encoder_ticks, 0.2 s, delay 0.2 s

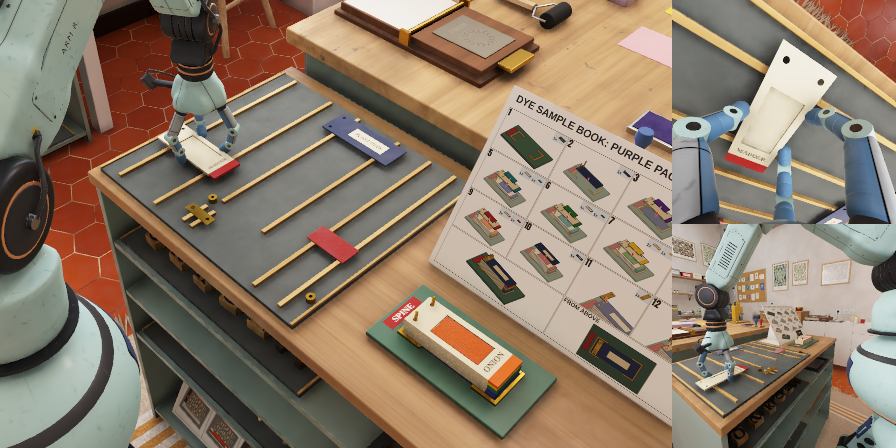R joints -29 47 96 -5 32 33, 452 262 28, 1 0 -100, 100 1 1, 64, tips 0 -51 147, 30 18 147, -30 18 147. Torso joints 303. Base. Camera -174 -639 880, 53 48 -70, 70 -72 3
1717,2581,3140,1986,2410,2424,64,0,-51,147,30,18,147,-30,18,147,303,0,0,2048

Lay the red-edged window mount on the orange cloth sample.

1715,2542,3148,1990,2442,2421,50,0,-39,146,29,10,146,-31,11,146,303,0,0,2048
